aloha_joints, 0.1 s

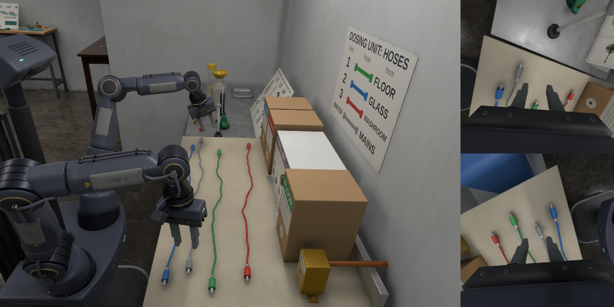R joints -7 12 3 76 -24 90 116, 459 -271 946, 10 -5 -99, -95 29 -12, 37. L joints 43 13 41 73 -34 78 100, 490 421 935, 29 12 -95, 92 25 32, 37. Torso joints 271. Base. Camera 528 -839 1537, 5 86 -50, 100 -3 4
[0.753, 0.221, 0.722, 1.269, -0.589, 1.363, 1.741, 0.34, -0.130, 0.203, 0.051, 1.324, -0.426, 1.578, 2.016, 0.33, 0.271, 0.000, 0.000, 0.000]

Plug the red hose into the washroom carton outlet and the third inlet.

[0.604, 0.303, 0.706, 1.227, -0.804, 1.431, 1.772, 0.34, -0.183, 0.298, 0.053, 1.253, -0.565, 1.633, 2.003, 0.33, 0.271, 0.000, 0.000, 0.000]
